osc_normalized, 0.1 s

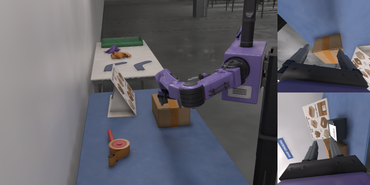R 439 -362 147, 87 46 -18, -15 -8 -98, 40. L 395 153 198, 0 -50 -87, 100 1 0, 94. Base. Camera -108 1552 822, 42 -84 -35, -90 -44 -4

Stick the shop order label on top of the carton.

[0.030, 0.027, -0.082, 0.000, 0.000, 0.000, 0.14, 0.000, 0.000, 0.000, 0.000, 0.000, 0.000, -1.00, 0.000, 0.000, 0.000]
